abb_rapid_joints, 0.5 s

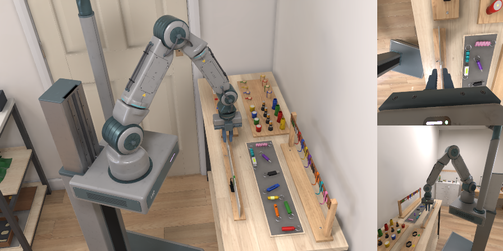R joints -59 34 -13 121 17 26 99, 345 319 115, 0 0 -100, 92 40 0, 14. Torso joints 591. Base. Camera 685 -926 1218, -30 73 -62, 94 32 -7
MoveAbsJ [-59.2,34.3,-13.2,120.9,16.9,26.3,99.2], vmax, fine, tool0;
g_MoveTo 13.8;
Set_torso [591.4];
Set_base [0.0,0.0,0.0];

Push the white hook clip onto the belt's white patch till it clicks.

MoveAbsJ [-58.2,36.7,-12.0,120.1,17.6,24.6,98.2], vmax, fine, tool0;
